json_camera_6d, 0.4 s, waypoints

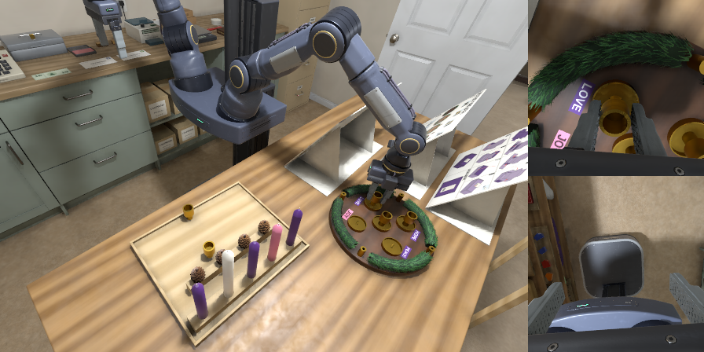R -441 -376 775, -9 71 70, -71 -53 46, 110. L 348 66 820, -9 72 69, 94 29 -18, 31. Base. Camera 643, 9 -71 -69
{"right": {"position": [-0.441, -0.376, 0.775], "rotation": [-0.696, 0.457, -0.553, -0.713, -0.532, 0.457], "gripper": 0.110}, "left": {"position": [0.348, 0.066, 0.820], "rotation": [0.325, -0.637, 0.699, 0.942, 0.286, -0.178], "gripper": 0.031}, "base": [0.000, 0.000, 0.000]}

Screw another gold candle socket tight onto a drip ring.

{"right": {"position": [-0.441, -0.376, 0.775], "rotation": [-0.696, 0.457, -0.554, -0.713, -0.531, 0.458], "gripper": 0.110}, "left": {"position": [0.347, 0.065, 0.820], "rotation": [0.422, -0.604, 0.676, 0.902, 0.353, -0.248], "gripper": 0.023}, "base": [0.000, 0.000, 0.000]}
